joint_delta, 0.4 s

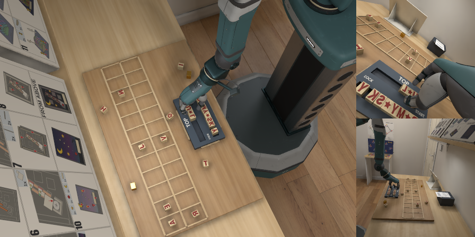R joints -7 54 128 -40 11, 490 75 68, 0 12 -99, 100 -3 0, 18, tips 15 24 125, 15 70 126, 6 43 74. Torso joints 779. Base. Camera 753 526 1206, -17 -35 -92, -92 38 2

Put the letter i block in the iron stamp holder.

R633485560450542502t501499500i500501500m500500500 B500500500
